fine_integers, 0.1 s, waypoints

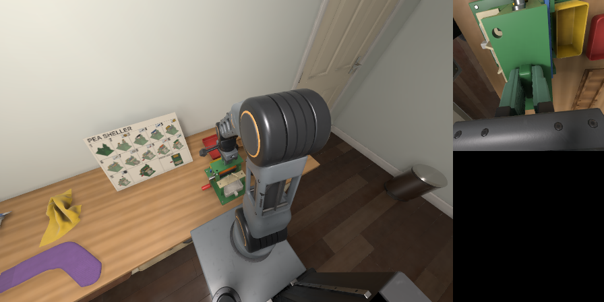R 364 -57 191, 0 0 -100, 100 0 0, 13. Base. Camera 8 131 756, 56 -29 -78, -46 -89 0
36421,-5672,19133,22164,22226,58,1346,0,0,0

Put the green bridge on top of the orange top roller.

36438,-5578,19089,22258,22085,86,3,15,0,-2
